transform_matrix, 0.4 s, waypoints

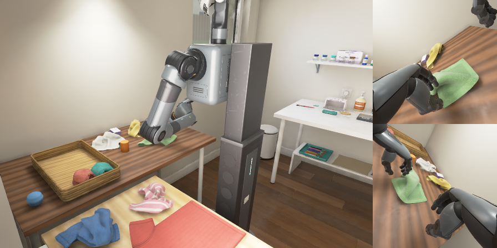R 434 -207 867, 1 3 -100, 74 67 2, 37, tips 17 20 124, 26 73 125, 6 74 125, -15 74 121. L 381 10 814, 11 2 -99, -97 -20 -11, 31, tips 17 -23 123, 26 -71 124, 6 -71 124, -15 -72 121. Base. Camera -560 910 1378, 61 -70 -36, -75 -66 2
right matrix: -0.669 0.744 0.008 0.434 0.744 0.668 0.027 -0.207 0.014 0.024 -1.000 0.867; gripper: 0.037; thumb: 0.017 0.020 0.124; index: 0.026 0.073 0.125; middle: 0.006 0.074 0.125; ring: -0.015 0.074 0.121
left matrix: 0.200 -0.973 0.112 0.381 -0.980 -0.199 0.022 0.010 0.000 -0.114 -0.993 0.814; gripper: 0.031; thumb: 0.017 -0.023 0.123; index: 0.026 -0.071 0.124; middle: 0.006 -0.071 0.124; ring: -0.015 -0.072 0.121
base: 0.000 0.000 0.000

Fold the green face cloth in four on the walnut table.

right matrix: -0.921 0.390 0.018 0.475 0.390 0.918 0.072 -0.148 0.011 0.074 -0.997 0.836; gripper: 0.035; thumb: 0.017 0.022 0.124; index: 0.026 0.072 0.125; middle: 0.006 0.072 0.125; ring: -0.015 0.073 0.121
left matrix: 0.209 -0.972 0.112 0.381 -0.978 -0.207 0.024 0.010 0.000 -0.114 -0.993 0.800; gripper: 0.029; thumb: 0.017 -0.024 0.124; index: 0.026 -0.070 0.125; middle: 0.006 -0.071 0.125; ring: -0.015 -0.070 0.121
